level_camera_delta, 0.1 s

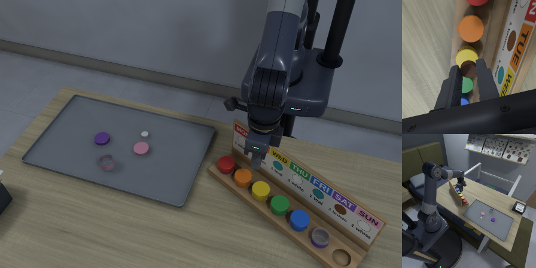R 124 724 577, -1 100 -1, 35 1 94, 21. Base. Camera 871, -1 74 68, 100 1 0

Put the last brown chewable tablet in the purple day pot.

R533500465500481499497 B500500500
